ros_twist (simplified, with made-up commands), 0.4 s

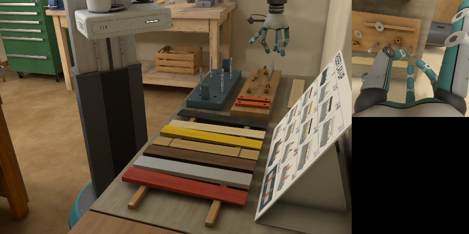R 269 625 97, 0 -1 -100, 7 100 -1, 29, tips 0 -23 147, 112 -36 130, 13 18 146, -13 18 146, -112 -36 130. Camera 1382 -328 491, -82 37 -44, 43 90 -5

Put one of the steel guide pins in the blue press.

twist: {linear: {x: -0.004, y: 0.009, z: -0.024}, angular: {x: 0.01, y: -0.01, z: 0.00}}
gripper: {position: 0.029}
thumb: {thumb_x: 0.000, thumb_y: 0.000, thumb_z: 0.000}
index: {index_x: 0.000, index_y: 0.000, index_z: 0.000}
middle: {middle_x: 0.000, middle_y: 0.000, middle_z: 0.000}
ring: {ring_x: 0.000, ring_y: 0.000, ring_z: 0.000}
little: {little_x: 0.000, little_y: 0.000, little_z: 0.000}
